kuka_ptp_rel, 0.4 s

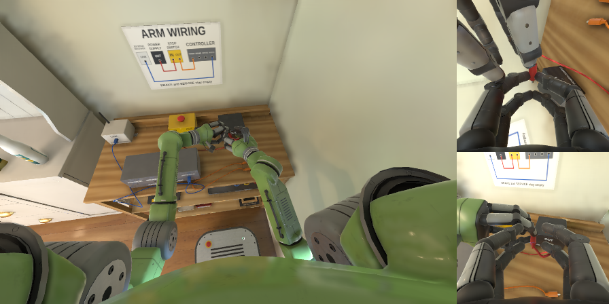R joints -13 -47 49 116 19 -55 101, 506 -84 222, 90 27 -34, 28 -96 0, 29, tips 18 -22 147, 18 22 147, -18 22 146, -18 -22 147. L joints -8 -25 67 64 79 -79 -39, 553 -60 190, 41 -83 -37, -13 35 -93, 5, tips 18 9 145, 18 -11 146, -18 -4 145, -18 4 145. Torso joints 697. Base. Camera 100 -10 729, 53 -7 -84, -14 -99 0

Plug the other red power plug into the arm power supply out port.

R: PTP_REL {A1 -0.42, A2 1.40, A3 -0.83, A4 -2.20, A5 -1.28, A6 1.32, A7 0.29}
R: GRIP(29.1)
L: GRIP(0.0)
